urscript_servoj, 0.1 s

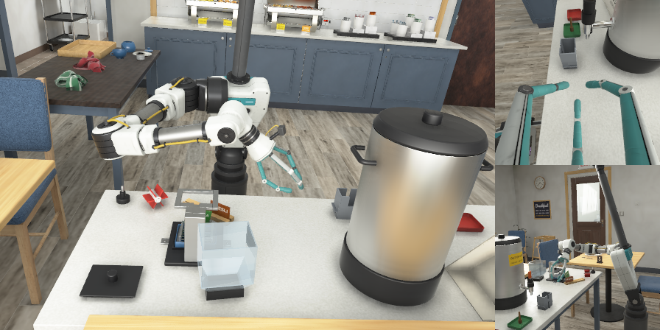R joints 98 37 -71 111 -83 61 -68, 527 129 119, 7 71 -70, 78 -48 -40, 40, tips 0 -26 200, 23 13 200, -23 13 200. Torso joints 142. Base. Camera 1544 -216 700, -88 17 -45, 15 99 8
servoj([1.7150, 0.6413, -1.2429, 1.9402, -1.4536, 1.0593, -1.1898])
rq_move(197)
set_thumb([0.000, -0.026, 0.200])
set_index([0.023, 0.013, 0.200])
set_middle([-0.023, 0.013, 0.200])
set_torso([0.142])
set_base([0.000, 0.000, 0.0000])

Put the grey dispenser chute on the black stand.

servoj([1.7680, 0.4324, -1.2837, 1.8203, -1.5419, 1.0515, -1.4048])
set_middle([-0.022, 0.013, 0.200])
set_base([0.000, 0.000, 0.0001])
